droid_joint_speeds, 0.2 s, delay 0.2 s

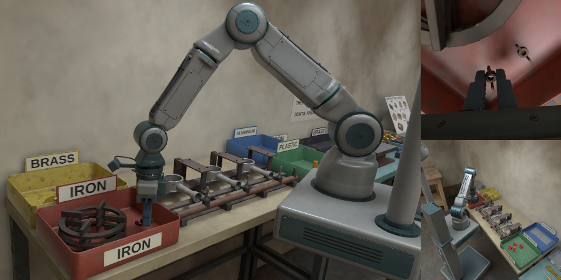R joints -22 48 16 103 -24 33 19, 484 284 14, 0 -1 -100, 56 -83 1, 13. Torso joints 573. Base. Camera -29 960 470, 44 -86 -26, -87 -48 9

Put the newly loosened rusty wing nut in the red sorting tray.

[-0.01, 0.04, -0.01, -0.02, -0.01, -0.01, 0.00, 0.79, 0.000, 0.000, 0.000, 0.00]
